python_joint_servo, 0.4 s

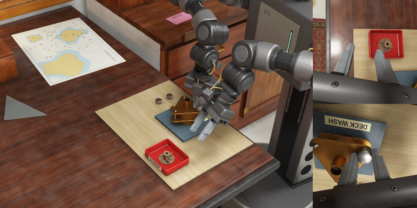R joints 109 -7 -105 91 -72 19 156, 463 49 101, 0 0 -100, -55 83 0, 25. L joints 118 37 -110 117 -69 -15 -14, 591 246 181, 56 -2 -83, -3 -100 0, 37. Torso joints 618. Base. Camera 1146 1081 1065, -35 -71 -62, -90 44 1
right.servo_j([1.910, -0.130, -1.824, 1.596, -1.264, 0.328, 2.717])
right.gripper.move(0.025)
left.servo_j([2.063, 0.650, -1.927, 2.044, -1.213, -0.259, -0.239])
left.gripper.move(0.037)
torso.move(0.618)
base.move(0.000, 0.000, 0.000)

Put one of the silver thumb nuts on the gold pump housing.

right.servo_j([1.921, -0.133, -1.841, 1.598, -1.243, 0.338, 2.532])
right.gripper.move(0.040)
